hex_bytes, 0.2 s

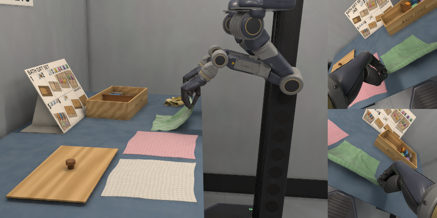R 138 357 1656, -1 100 -9, -100 0 9, 0, tips 13 43 122, 21 46 124, 2 47 125, -13 47 122, -28 49 109. L 119 357 1433, 1 100 8, 100 0 -9, 0, tips 17 -35 123, 21 -48 125, 6 -45 124, -13 -47 122, -27 -49 109. Base. Camera 475, 0 26 97, 100 -2 0

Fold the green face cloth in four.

801814801800800800FFF8008008008008008008008008008008008008008008007FE7EB801800800800FF2800800800800800800800800800800800800800800800800800800
